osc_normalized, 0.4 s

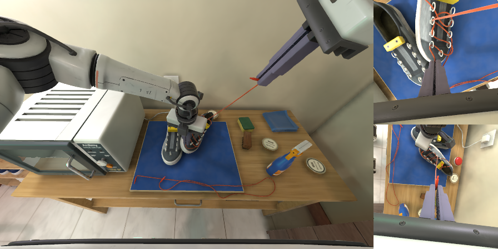R 439 -186 446, 32 20 -92, 95 -3 33, 5. L 465 0 139, 11 0 -99, -35 -93 -4, 2. Base. Head 0 49. Camera 148 0 609, 66 0 -75, 0 -100 0

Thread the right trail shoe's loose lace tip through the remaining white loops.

[-0.344, -0.249, -0.171, -0.019, 0.178, 0.030, 1.00, 0.169, -0.117, 0.069, 0.005, 0.044, -0.001, 1.00, 0.000, 0.000, 0.000, 0.000, 0.000]
